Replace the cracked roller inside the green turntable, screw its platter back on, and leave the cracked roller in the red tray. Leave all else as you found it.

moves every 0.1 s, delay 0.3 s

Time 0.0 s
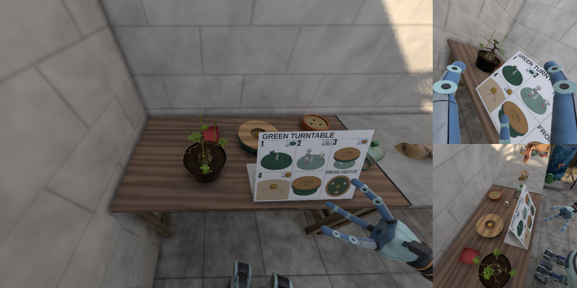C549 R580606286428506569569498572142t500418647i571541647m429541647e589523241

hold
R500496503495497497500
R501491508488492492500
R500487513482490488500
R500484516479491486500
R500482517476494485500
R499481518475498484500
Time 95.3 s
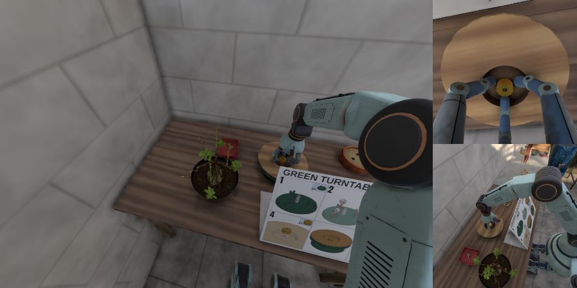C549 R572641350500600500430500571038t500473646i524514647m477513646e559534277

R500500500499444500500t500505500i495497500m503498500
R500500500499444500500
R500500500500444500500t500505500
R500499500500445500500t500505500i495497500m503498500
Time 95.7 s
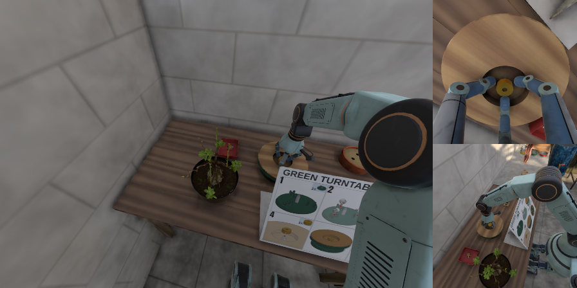C549 R572641350500600500400500496038t500473646i524514647m477513646e559534277

R500499500500449500500t500505500i495497500m503498500
R500500500500468500500t500499500i495497500m503498501
R500500500501488500500t500499499i500500499m504498500
Rt500505498i495496497m504499498
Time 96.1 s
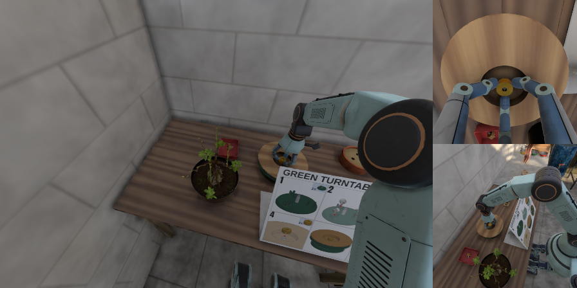C549 R572641350500600500444499417027t500478647i518510647m480511646e559534277

R500501500t500510497i490494495m508496496
Rt500510497i488493495m509496495
Rm509495496
R500500500499504500500i489493495
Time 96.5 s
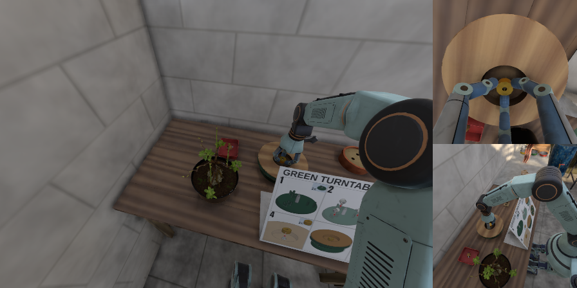C549 R572641350500600500462500408026t500478646i518511647m482510647e559534277

R500500500500523500500m509496496
R500500500500544500500
R500500499500554500500
R500500500500555500500t500509496i487492493m511494495
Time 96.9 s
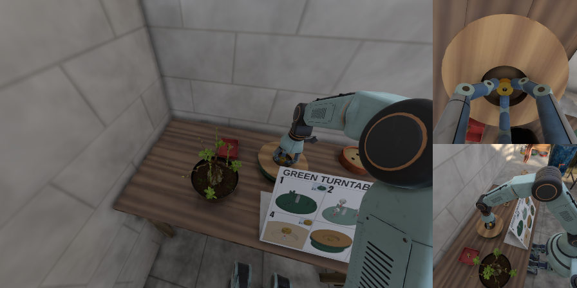C549 R572641350500600500459500409023t500480646i517510647m482510646e559534277

R500500500500555500500t500511495i485491492m512494494
R500500500500556501500m513493494
R500500500500556501500
R500500499500556500500
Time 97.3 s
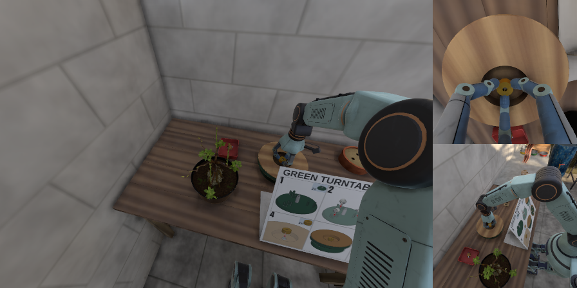C549 R572641350500600500409500459023t500480646i517510647m482510646e559534277

R499500499500557500500
R499500500501556500500
R500500500501556500500
R500500500500556500500
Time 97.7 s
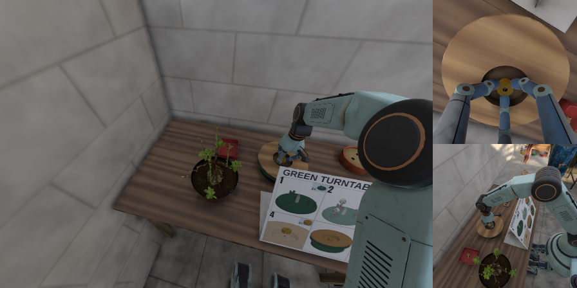C549 R572641350500600500409500540023t500481646i516511647m482510646e559534277

R500500500500555501500
R500500500500556501500
R500500500500556500500
R500500500500556500500
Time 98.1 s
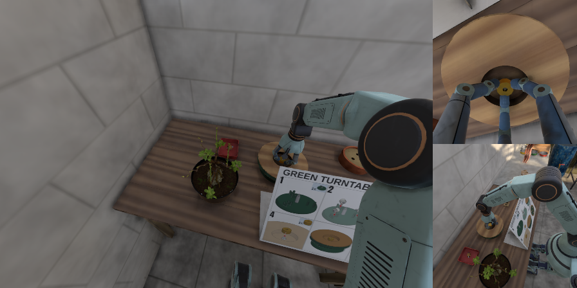C549 R572641350500600500479500598023t500481646i516510647m482510646e559534277

R500500500501556500500
R500500500501556500500m513494494
R500500500500556500500
R500500500500556500500
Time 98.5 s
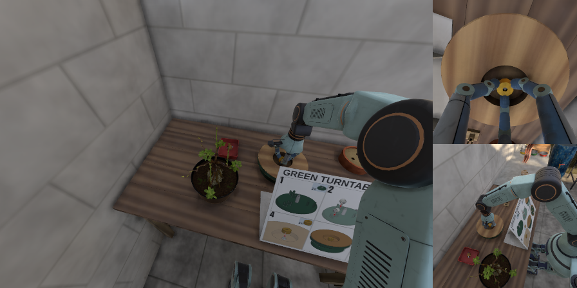C549 R572641350500600499550501587023t500481646i516510647m482510646e559534277

R500500500500556500500
R500500500501555500500
R500500500501555500500
R500500500500556500500i484492492m512494494
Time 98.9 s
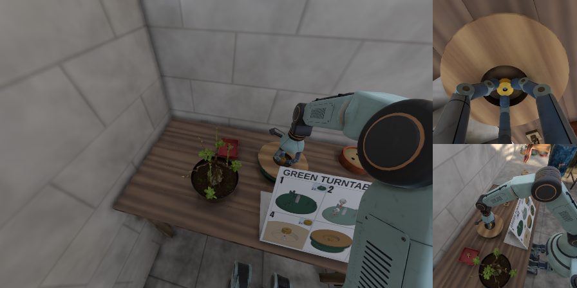C549 R572641350500600500598500520023t500481646i516510647m483510646e559534277

R500500500500556500500
R500500500500556500500
R500500499500556500500
R500500499500552500500t500508497i488494494m509496496
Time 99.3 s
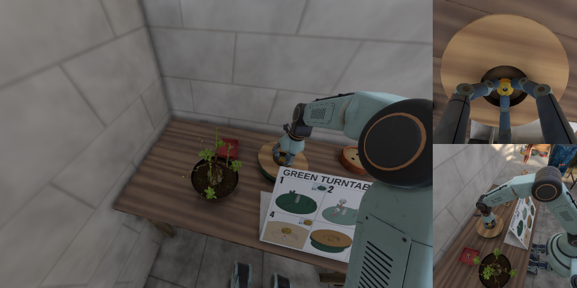C549 R572641350500600500581500442023t500481646i516510647m483510646e559534277

R500500499500533500500t500503499i496498498m503499499
R500500499500512500500t500499500i501501500m499501500
Rt500497500i503502500m497502500
Rt500495500i504503500m496503500
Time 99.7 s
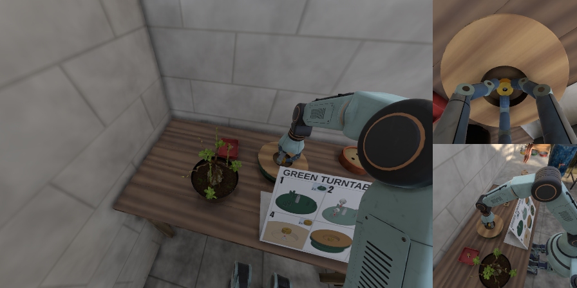C549 R572642350500600500513500401023t500481646i516511647m482510646e559534277

Rt500494500i506503500m495503500
Rt500495500m497502500
Rt500498500i503501500
R500500501500496500500
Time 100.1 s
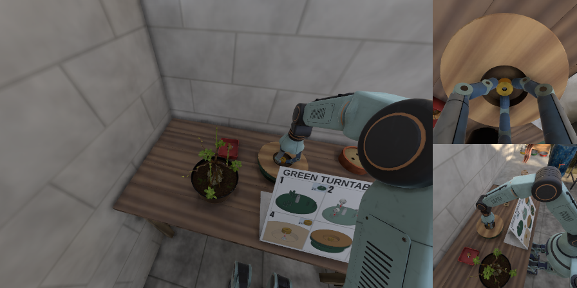C549 R572642350500600500502500400031t500476647i520513647m479512646e559534277

R500500501500477500500
R500500500500456500500
R500500500500446500500
R500500500500444500500
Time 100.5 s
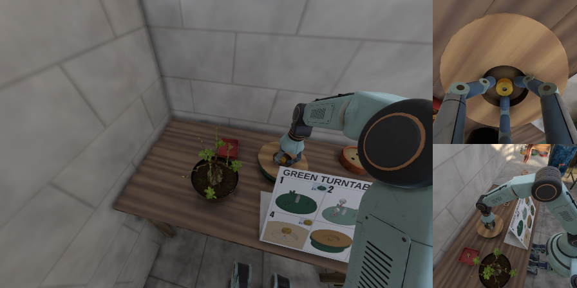C549 R572642350500600500504500400038t500473647i524514647m477513646e559534277

R500500500500445500500
R500500500500444500500
R500500500500444500500
R500500500500444500500
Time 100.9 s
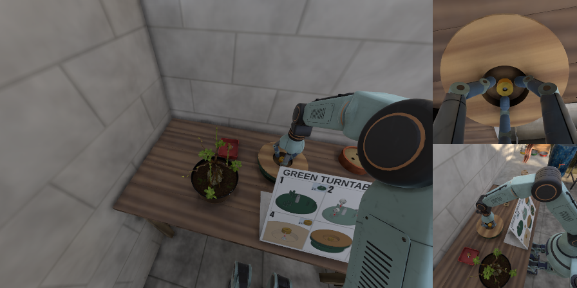C549 R572642350500600500570500429038t500473647i524514647m477513646e559534277

R500500500499444500500
R500500500499444499500
R500500500500444500500
R500500500500445500500
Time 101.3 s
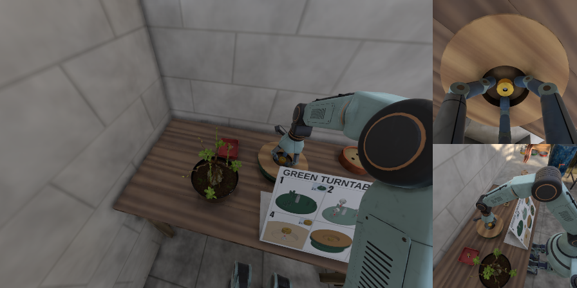C549 R572642350500600500600500505038t500473647i524514647m477513646e559534277

R500500500500445500500
R500500500500444500500
R500500500500444500500
R500500500500444499500
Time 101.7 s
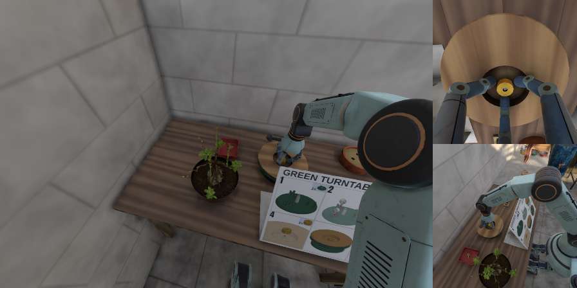C549 R572642350500600500555500583038t500473647i524514647m477513646e559534277

R500500500500444499500
R500500500499444500500
R500500500499445500500
R500500500500445500500
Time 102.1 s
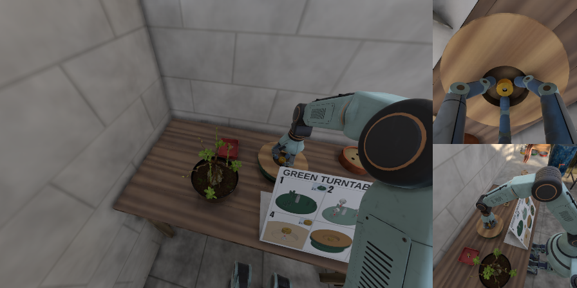C549 R572642350500600500485500599038t500473647i524514647m477513646e559534277

R500500500500444500500
R500500500500444499500
R500500500500444499500
R500500500500444500500t500505500i495497499m504498500
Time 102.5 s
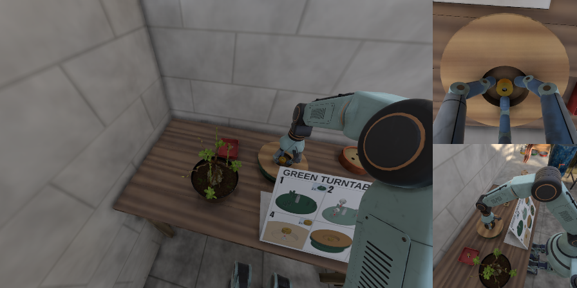C549 R572642350500600500417500555038t500473647i524514647m477513646e559534277

R500500500500444500500
R500500500500445499500t500505500i495497500
R500500500500444499500t500505500i496497500m504498500
R500500500500448500500t500505500i496497500m504498500
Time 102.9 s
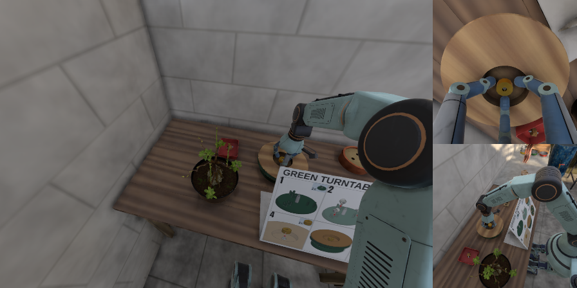C549 R572642350500600500403500474036t500474647i523514647m477513646e559534277

R500500500500467500500t500503500i495497500m504498500
Rt500503499i496497498m502498499
Rt500507496i492493495m507496496
Rt500511494i487491492m513493493
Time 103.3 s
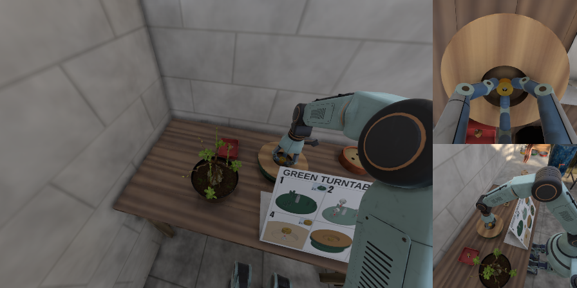C549 R572642350500600500452500412026t500479647i518511647m482511647e559534277

R500500500i487490492
Rt500511495
Rt500509496i490492494m510495495
Rt500507497i492493496m508496496
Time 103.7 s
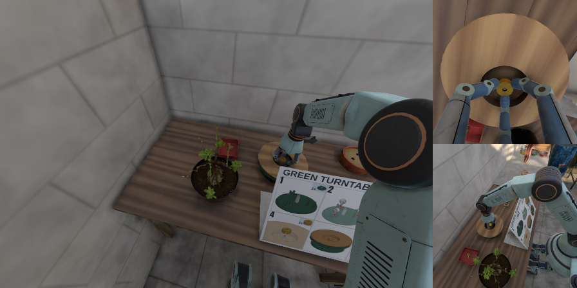C549 R572642350500600500461500408023t500480646i516511646m483510646e559534277

hold
R500499500
Ri492492495
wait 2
R500499500500523500500t500512495i487489492m513493493
R500499500500546500500t500515493i483487490m516491491
R500499500500554500500t500516493i481487489m517489490
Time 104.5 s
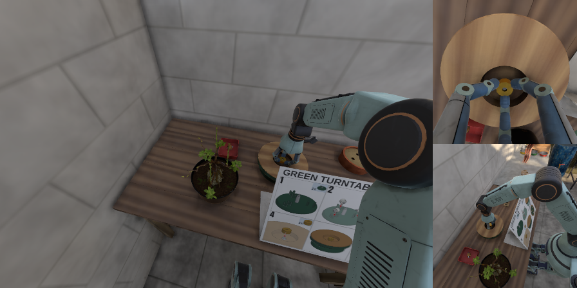C549 R572642350500600500461500408023t500480646i517511646m483510646e559534277

R500499500500556501500t500518491i478486486m519487488
R500499500500557501500t500520490i476485484m521485486
R501499500500556500500t500521489i475484483m522485485
R500499500500555500500
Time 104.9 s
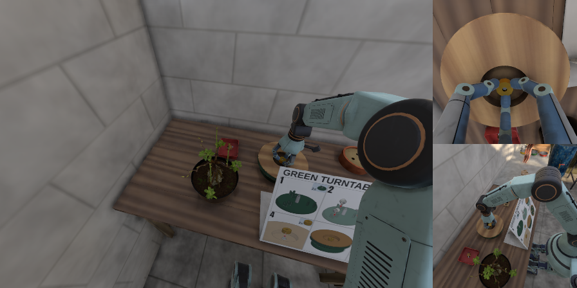C549 R572642350500600500409500459022t500481646i517509646m484511645e559534277

R500499499500555500500m521484485
R500499499500556500500
R500499499500556500500
R500499499501555500500
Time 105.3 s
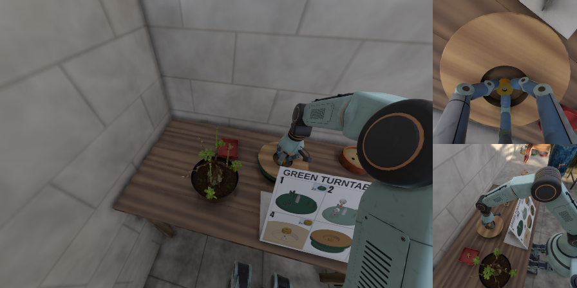C549 R572642350500600500409500541022t500481646i517510646m485511645e559534277

R500499499501556500500
R500499499501556501500
R500499499500556501500
R500499499500556501500
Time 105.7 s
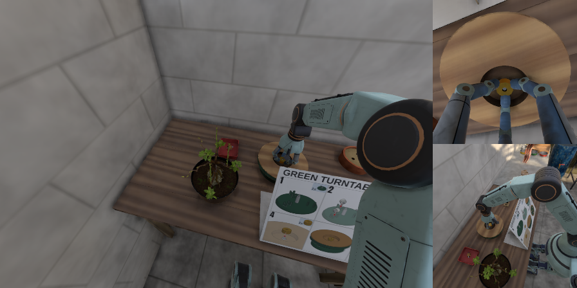C549 R572642350501600500459500591022t500481646i516510646m484510645e559534277

R500499499500557500500
R500499499500556500500
R499499499500556500500
R499499500501556500500m521483485
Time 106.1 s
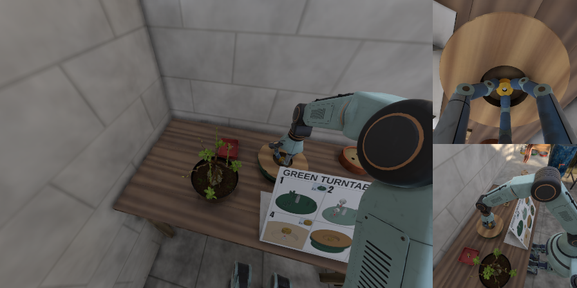C549 R572642350500600500550500586022t500481646i517510646m484510645e559534277

R499499500501556500500
R499499500500555500500
R499499500500556500500
R499499500500556500500
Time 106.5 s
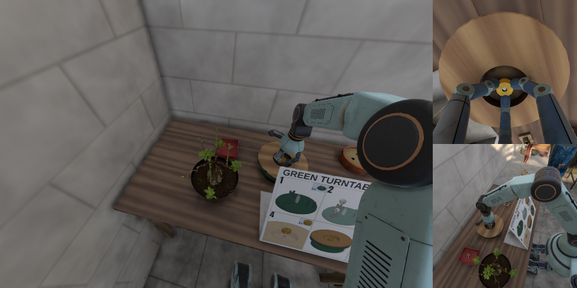C549 R572642350500600500595500531022t500481646i516510646m484510645e559534277

R499499500501556500500
R500499500501556500500
R500499500500556500500
R500499500500556500500m520483486
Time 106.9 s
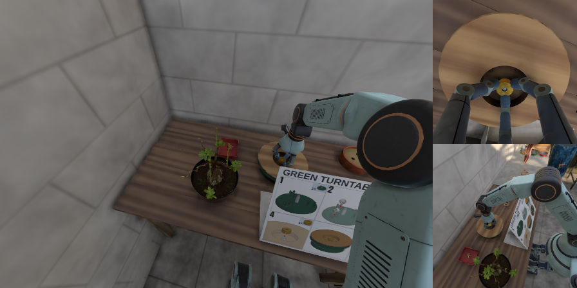C549 R572642350500600500587500450022t500481646i516510646m484510645e559534277

R500499500500552500500t500516492i481487488m516487490
R500499500500532500500t500506498i493495497m506495497
R500499501500511500500t500499500i501500500m499501500
R500499501500502500500t500497500i503502500m498502500
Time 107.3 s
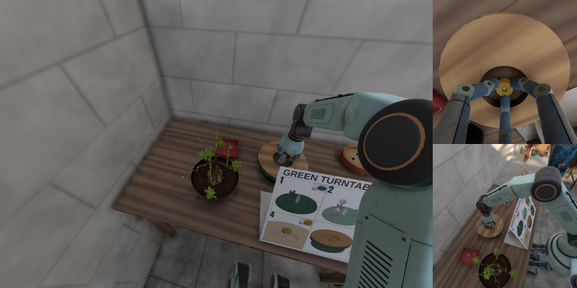C549 R572642350500600500521500402022t500481646i516510646m484510645e559534277

R500499500t500495500i504502500m496502500
Rt500494500i505503500m495502500
Rt500496500m495502500
Ri503501500m497501501
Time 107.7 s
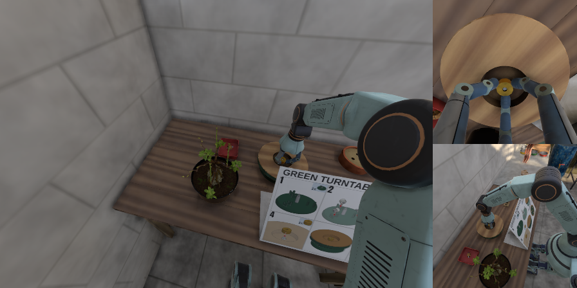C549 R572642350500600500502500400029t500477646i519511646m481512646e559534277

R500501500500496500500
R500501500500477500500
R500500500500456500500
R500500500500446500500
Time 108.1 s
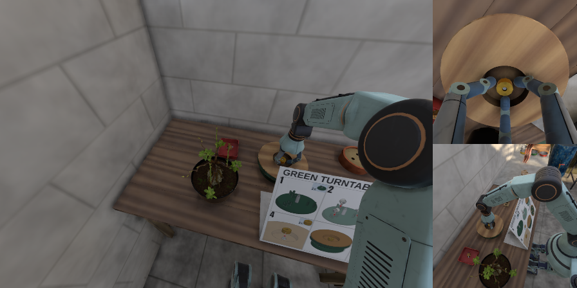C549 R572642350500600500503500400037t500473646i523513647m477514646e559534277

R500500500500444499500
R500500500500444499500
R500499500499445500500
R500500500499444500500
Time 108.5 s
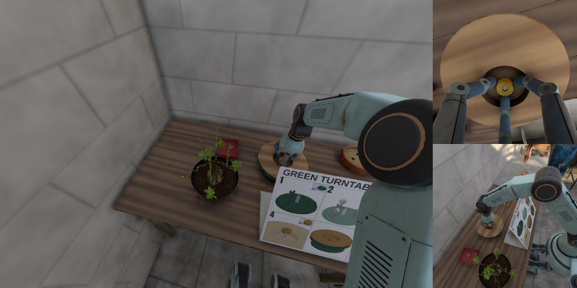C549 R572642350500600500562500422037t500473646i523513647m477514647e559534277

R500500500500444500500
R500500500500444500500
R500500500500445500500t500504500i496498500m505497500
R500500500500444500500
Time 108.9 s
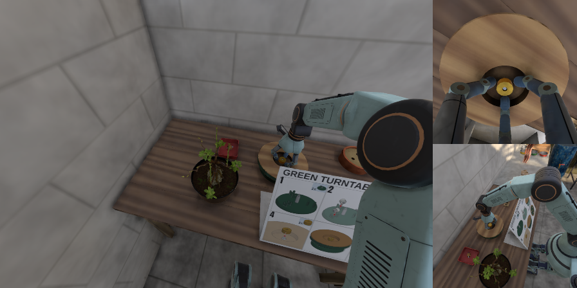C549 R572642350500600500600500505037t500473646i524513647m477514647e559534277

R500500500499444500500t500504500i496498500m505497500
R500500500499444500500t500504500i496498500m505497500
R500500500500448500500t500504500i496498500m505497500
R500500500500467500500t500504500i495497500m501499499
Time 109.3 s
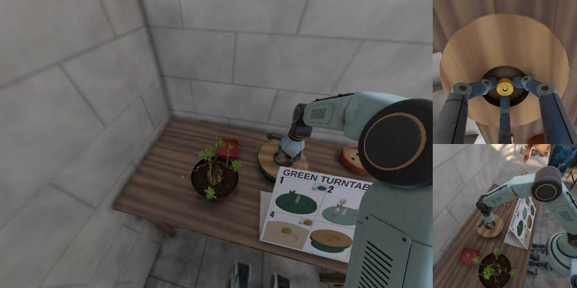C549 R572642350500600500571500570030t500477646i521512647m481512647e559534277

R500500500500488500500t500501499i498499499m504499498
Rt500508496i489493494m514494493
Rt500514493i482488489m522490488
Rt500515493i482488489m522490488
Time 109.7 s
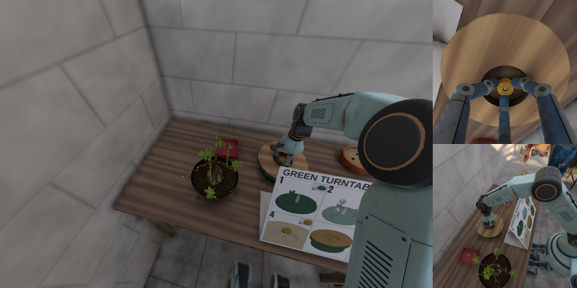C549 R572642350500600500519500598025t500480647i518511647m481509647e559534277

Rt500514494
R499499500500504500500m521491489
R499499500500522500500
R499499500500542500500t500515493i479487488m523490487
R499499500500552500500t500517491i476486485m525488485
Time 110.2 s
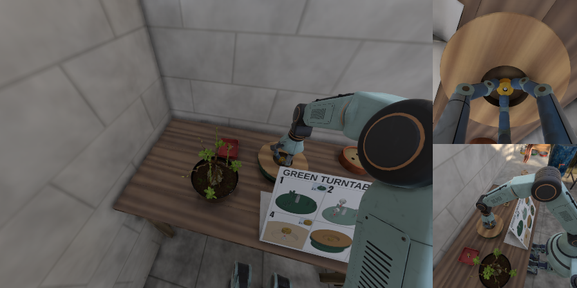C549 R572642350500600500519500598022t500481646i517510646m483508646e559534277

R499499501500554500500t500519490i474485483m527487483
R499499501501554500500
R500499501501553500500
R500499501501554500500
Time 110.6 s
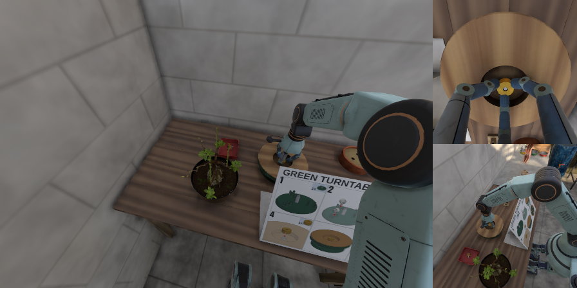C549 R572642350500600499573500569022t500481646i517510646m484509646e559534277

R500499501500553500500
R500499501500554500500
R501499502501550500500i471489483m523484484
R501499501501531500500i470493482m521480483
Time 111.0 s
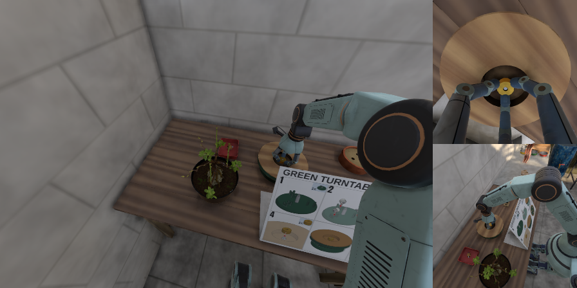C549 R572642350500600499599500486022t500481646i520507646m486511646e559534277

R501499500500512500500t500516492i472499486m517477486
Rt500518490i469500484m518474483
Ri468501484m517473483
Rt500514493i475498488m517480487
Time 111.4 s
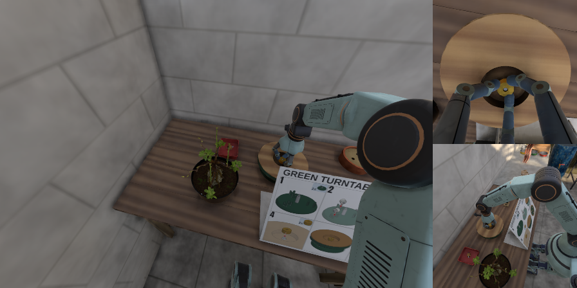C549 R572642350500600500581500442021t500482645i519501645m489516646e559534277

Rt500505498i492499497m505493497
Rt500499500i501500500m500501500
Rt500497500i503502500m497502500
R500499500t500496500i504503500m496503500
Rt500489500i509510500m487503500
Rt500489500i506511501m487500500
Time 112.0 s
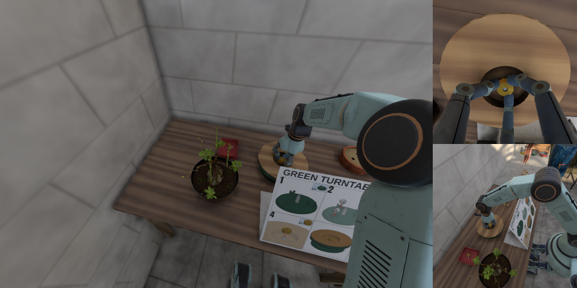C549 R572642350500600500581500442024t500480646i520501645m488516646e559534277

Rt500493500i503510501m490498500
Rt500499501i500506501
Ri500504501m496498501
Ri500503501
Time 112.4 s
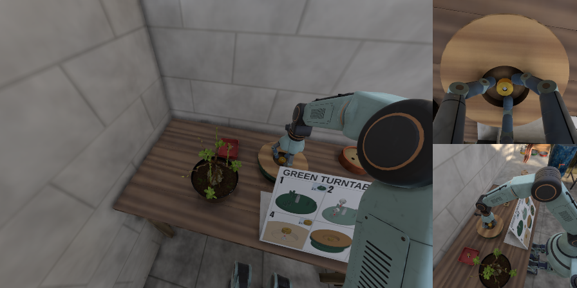C549 R572642350500600500581500442041t500470646i527509646m478518646e559534277

Ri501503501m496499501
hold
Ri501503500
hold
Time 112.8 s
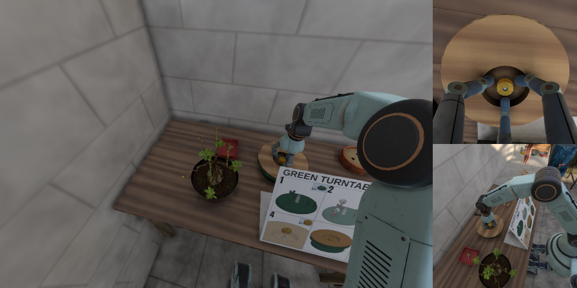C549 R572642350500600500581500442044t500469647i526514647m474515646e559534277

R500499500i502503500m497501501
R500490500
R501479499501500500500t500494500i507505501m493505501
R501469497503499502500t500482500i515508500m486510500
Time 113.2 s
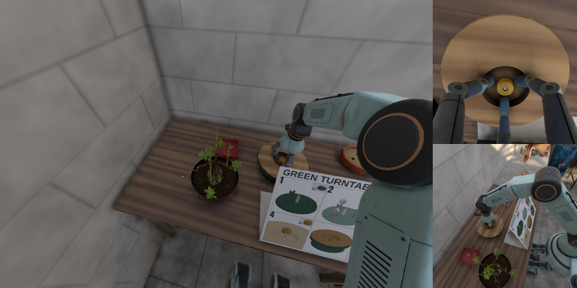C549 R572641350500600500581500442044t500469647i526516646m473514646e559534277

R501461496505497504500t500472500i524512500m477514499
R502460493508496505500t500465499i530516499m471517499
R502463491511495506500t500466499i532517499m469518499
R502467489514494506500t500478500i522512499
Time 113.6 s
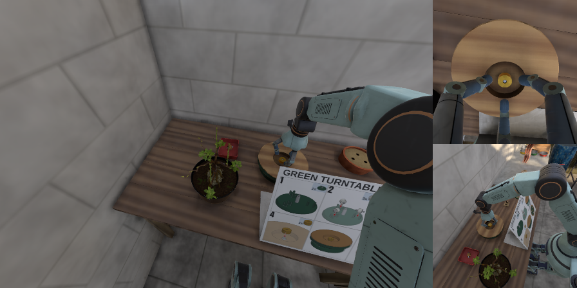C549 R572633350499600502582502442059t500463647i532520647m467519647e559530273

R502470488515494505500t500488500
R502473489515494503500t500496500
R502474489515495501500
R502474489516496499500
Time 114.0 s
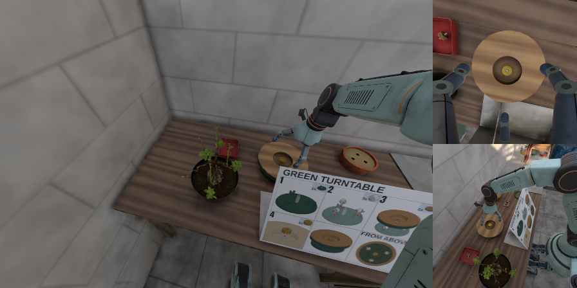C549 R572615346489597521585520452142t500420647i570540647m430540647e558518255

R501474488516496498500
R501474489516496497500
R501476490514497496500
R501480492511498496500
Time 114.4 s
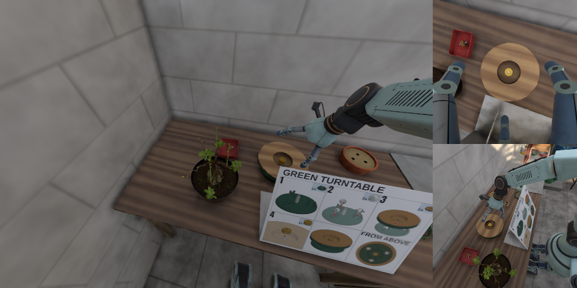C549 R573604342486590542588530464142t500418647i571541646m429541646e554511239

R501485493509499496500
R501492496
hold
R500500501500500500500
